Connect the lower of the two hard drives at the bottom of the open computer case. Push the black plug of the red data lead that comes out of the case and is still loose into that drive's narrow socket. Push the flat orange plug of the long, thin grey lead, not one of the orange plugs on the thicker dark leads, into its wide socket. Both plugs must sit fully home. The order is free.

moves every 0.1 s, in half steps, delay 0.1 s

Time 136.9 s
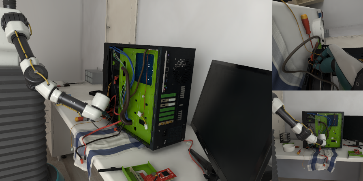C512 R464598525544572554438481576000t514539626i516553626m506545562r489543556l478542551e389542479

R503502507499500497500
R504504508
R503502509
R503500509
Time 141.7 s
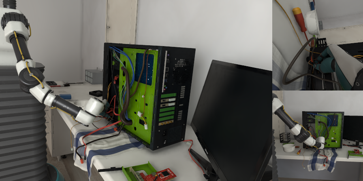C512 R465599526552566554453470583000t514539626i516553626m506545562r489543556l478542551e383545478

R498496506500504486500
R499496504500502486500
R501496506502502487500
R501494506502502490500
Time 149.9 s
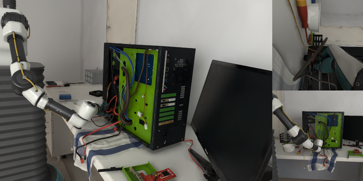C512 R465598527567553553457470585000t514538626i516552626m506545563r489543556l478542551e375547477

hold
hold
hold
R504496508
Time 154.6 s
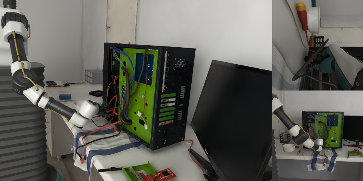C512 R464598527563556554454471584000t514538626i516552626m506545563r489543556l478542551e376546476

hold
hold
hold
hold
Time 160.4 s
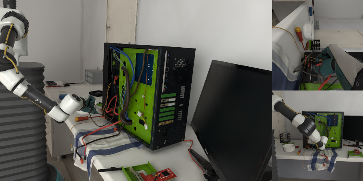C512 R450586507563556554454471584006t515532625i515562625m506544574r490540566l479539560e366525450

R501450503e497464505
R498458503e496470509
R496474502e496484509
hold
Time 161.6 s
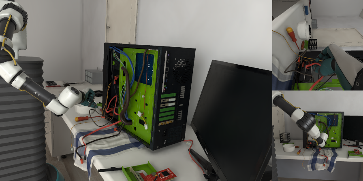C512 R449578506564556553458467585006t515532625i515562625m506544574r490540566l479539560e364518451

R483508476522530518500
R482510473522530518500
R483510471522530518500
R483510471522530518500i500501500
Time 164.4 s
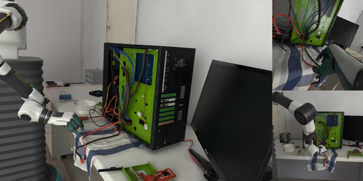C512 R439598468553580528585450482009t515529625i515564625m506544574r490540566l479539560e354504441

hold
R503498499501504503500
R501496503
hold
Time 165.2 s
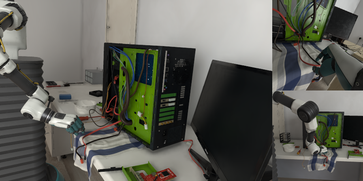C512 R440600467549583528587458474009t515529625i515564625m506544574r490540566l479539560e358503441

R514516512
R511514512
R510512510
R507508507
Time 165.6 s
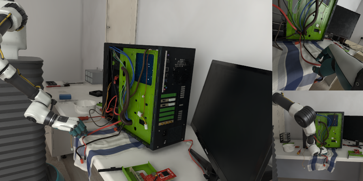C512 R443604469549583529587458474009t515529625i515564625m506544574r490540566l479539560e355510444

hold
R501500503
hold
Rt500506500i500495500
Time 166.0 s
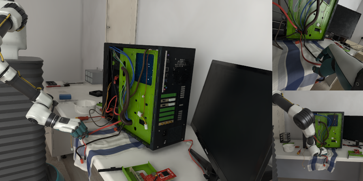C512 R444606469549583529587458475009t515529625i515564625m506544574r490540566l479539560e354512445

hold
Rt500506500i500495500
Rt500505500i501495500
Rt500505500i500495500
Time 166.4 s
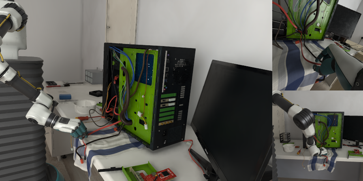C512 R444606469548583529587458474002t515535625i516559626m506544574r490540566l479539560e354512445

Rt500505500i501495500
R501496503t500505500i501494500
Rt500507499i501494499
Rt500508499i501493498
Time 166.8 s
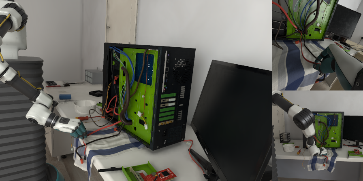C512 R444606469548583529587458474000t515538625i516555626m506544574r490540566l479539560e354512445

Ri501493498
Rt500507498l500500499
Rt501511496i502487496m500500497r500500498l500501498
Rt501515494i503483494r500500497l501500497
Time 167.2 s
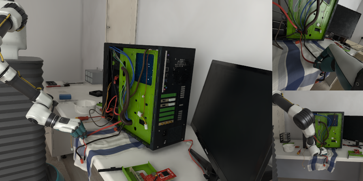C512 R444606469548583529587458475000t515540626i516555627m506544574r490540566l479539560e354512445

Rm500500497l501501497
Rm500500497r500500497
Rm500500497r500500497l501501498
Rm500500497l500500498
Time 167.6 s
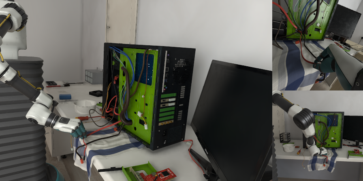C512 R444606469548583529587458474000t516538626i517554626m506544571r490540563l479540556e354512445

Rm500500497r500500497l500500498
Rm500500497l500500498
Rm500500497r500501497l500501498
Rm500500497l500501498
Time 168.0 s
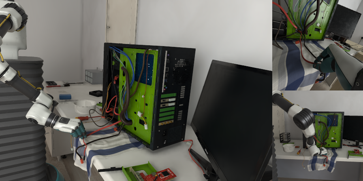C512 R444606469548583529587458474000t516538626i517554626m506544566r490540560l479540554e354512445

R502496504m500500497r500501498l500501498
Rm500501498r500501498l500501498
hold
Rr500501499
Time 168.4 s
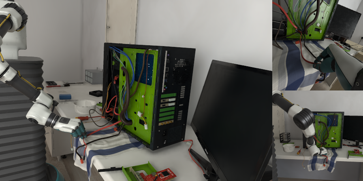C512 R444606469548583529587458474000t516538626i517554626m506545563r490541557l478542551e354512445

Rr500502499
R501498503
R501496503
R499490502
R496482499497500501500r499500500
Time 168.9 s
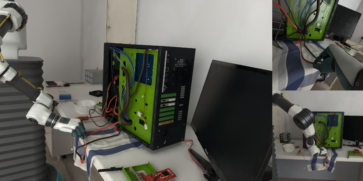C512 R444605470549583529587458474000t516538626i517554626m506545563r490543556l478542551e354512445

R494474498493500500500
R493466495491500499500
R496456495487498498500
R501448498483496496500
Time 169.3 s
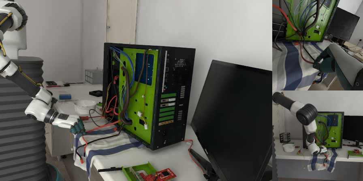C512 R443601468549584525587456476000t516538626i517553626m506545563r490543556l478542551e358506443

R510444500480492494500
R519448501478488492500
R531456504480484494500
R540464506481482492500
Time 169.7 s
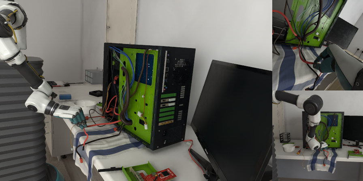C512 R445591467551584517586450488000t516538626i517553626m506545563r490543556l478542551e370492441

R548478504487484491500
R551490504491486492500
R544496504496490495500
R531498504497492498500
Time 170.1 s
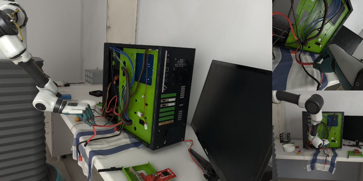C512 R455588468554583516584445501000t516538626i517553626m506545563r490543556l478542551e374490442

R517498504
hold
hold
hold
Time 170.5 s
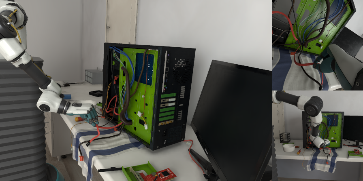C512 R458588468554583516583445504000t516538626i517553626m506545563r490543556l478542551e372494442

hold
hold
hold
hold
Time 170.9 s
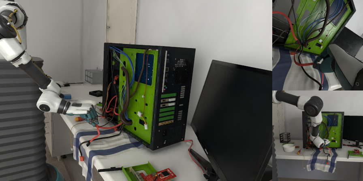C512 R458588468554583516583445504000t516538626i517553626m506545563r490543556l478542551e372494442

hold
hold
hold
hold
hold
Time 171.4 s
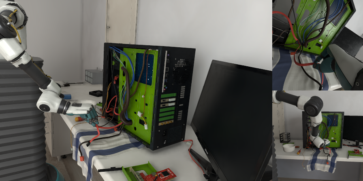C512 R458588468554583516583445504000t516538626i517553626m506545563r490543556l478542551e372494442

hold
R504498498498498499500
R507498493
R512496486498496499500
R517494483499494497500
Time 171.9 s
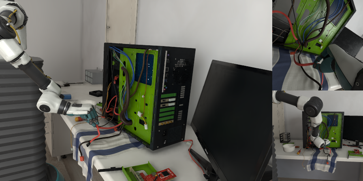C512 R458588467554583516583445505000t516538626i517553626m506545563r490543556l478542551e371495442

R523496482498490499500
R523496484498490499500
R520496489497490501500
R513496495497492501500
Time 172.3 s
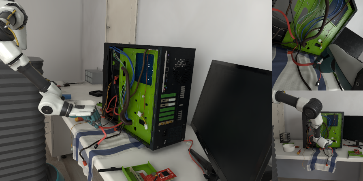C512 R462588464554582519582444510000t516538626i517553626m506545563r490543556l478542551e370498442

R508496498
hold
hold
hold
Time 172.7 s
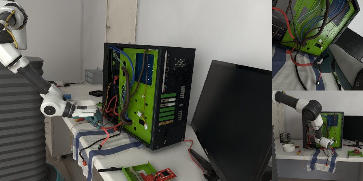C512 R464588462552583520582445514000t516538626i517553626m506545563r490543556l478542551e369500443

hold
hold
R499494504
hold
hold
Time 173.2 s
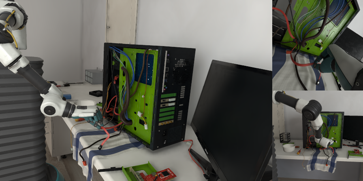C512 R464588462553583520582444514000t516538626i517553626m506545563r490543556l478542551e369500443

hold
R497498505498498503500
R494502505495498507500
R493506507493498510500
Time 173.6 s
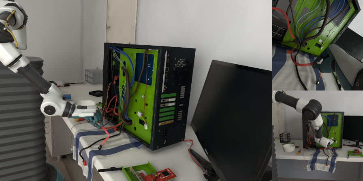C512 R464588463551583520583446515000t516538626i517553626m506545563r490543556l478542551e369499443

R490508508490496510500
R487510508489496512500
R485508507489498512500
R487506505492498509500
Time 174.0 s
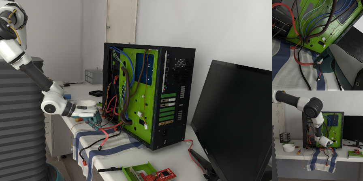C512 R462591463545588515586453519000t516538626i517553626m506545563r490543556l478542551e372496442

R491504506494498505500
hold
hold
hold
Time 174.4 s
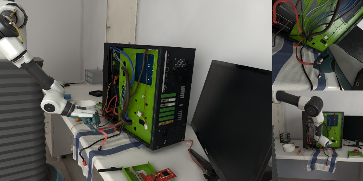C512 R460593464542590513587456522000t516538626i517553626m506545563r490543556l478542551e374494442

Ri501486495
Rt500511496i500491497m500499502r500499502l500499501
Rt499500498i499502499m500500506r500499504l501499503
Rt500494499i499509500m500499510r501497507l501498507
Rt500493499i499511499m500499509r500498508l501499505
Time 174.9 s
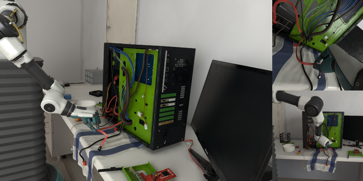C512 R460593464542590513587456522000t515537625i516553626m506544565r490542558l478541552e374494442

Rt501492499i499511499
Rt500496500i499505500r500501503l500500502
Rt500499500i500501500r500500502
R498494503r500500501l500499502
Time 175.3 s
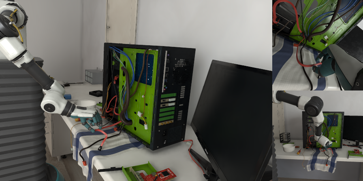C512 R460593464542590513587456522009t515530624i515564625m507543574r490540565l479540557e374494442

R493488500501506498500
R485480497505512496500t500499500i500501500
R478474490511520491500t500499500
R476470486515526489500
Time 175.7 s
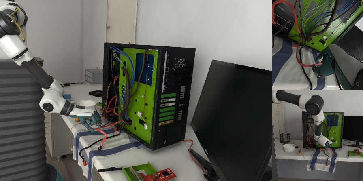C512 R459591463543589512588455518009t515530624i516564625m507543574r490540566l478539559e376490442

R478470482517530485500
R485472483518530488500t500499500
R491480484515526489500
R495484489510520492500
